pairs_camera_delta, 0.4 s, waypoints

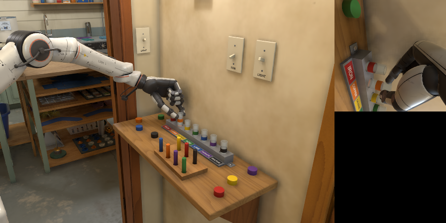R 49 8 1179, 57 76 -31, 71 -27 65, 7, tips 22 46 176, 23 86 178, 9 62 93, -14 60 83, -31 58 75. Camera 528, -1 -93 -37

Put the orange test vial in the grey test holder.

position x=+0 y=+10 z=+4 grip=-7 thumb thumb_x=+1 thumb_y=+5 thumb_z=-1 index index_x=+1 index_y=-6 index_z=-1 middle middle_x=+0 middle_y=+0 middle_z=+0 ring ring_x=+0 ring_y=+0 ring_z=+0 little little_x=+0 little_y=+0 little_z=-1
